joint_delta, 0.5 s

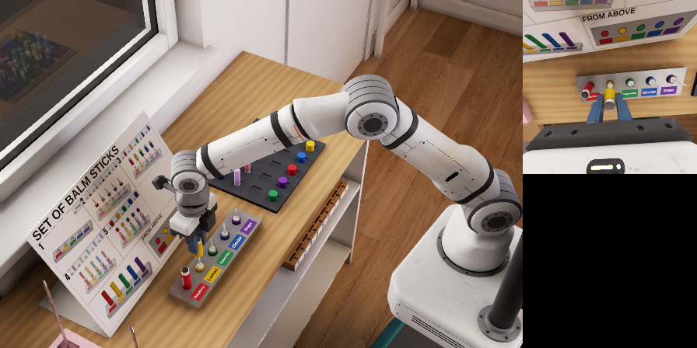R joints -42 41 79 0 61 33, 525 424 912, -1 0 -100, 16 -99 0, 21. Torso joints 437. Camera -202 1101 2148, 44 -54 -72, -78 -63 0

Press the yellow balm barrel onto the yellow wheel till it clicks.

R500509511500480500479
